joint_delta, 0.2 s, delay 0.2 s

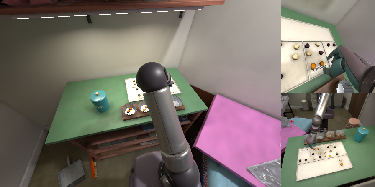R joints -25 43 -39 95 18 17 20, 633 -75 60, 0 0 -100, 83 -56 0, 18, tips 15 24 124, 15 70 125, 7 43 74, -10 41 66, -22 39 60. Torso joints 647. Base. Camera 22 150 691, 67 -3 -74, -5 -100 0

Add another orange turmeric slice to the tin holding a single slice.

R520528522492509476497501t500500500i500500499m500500500l500500500 B500500500
